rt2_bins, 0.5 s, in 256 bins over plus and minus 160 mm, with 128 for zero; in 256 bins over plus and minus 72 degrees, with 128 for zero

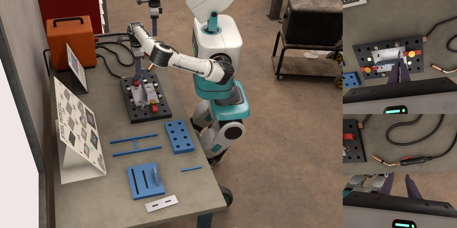R 336 -350 178, 0 0 -100, -1 -100 0, 40. L 436 1 140, 0 0 -100, 18 -98 0, 5. Base. Camera 401 1652 1308, -6 -75 -66, -100 7 2

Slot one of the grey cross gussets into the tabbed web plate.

0 128 128 128 128 128 128 176 128 127 114 128 128 128 255 128 128 128
